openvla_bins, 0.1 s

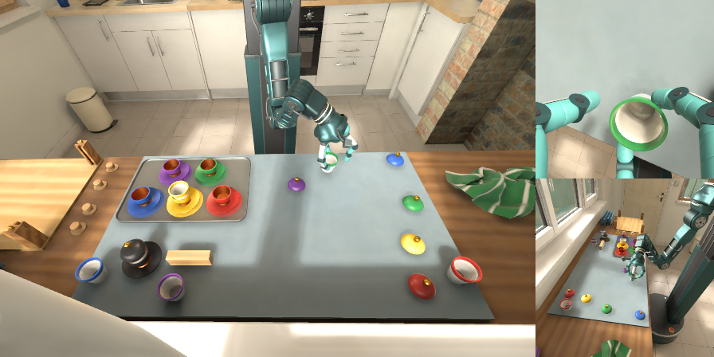R 213 -65 766, 27 68 69, -94 2 35, 59, tips 0 -37 153, 33 19 153, -34 19 153. Base. Camera 628, -4 -66 -75

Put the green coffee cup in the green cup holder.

115 128 118 128 134 135 77 128 128 128 127 127 128 128 128 128 128 128 128
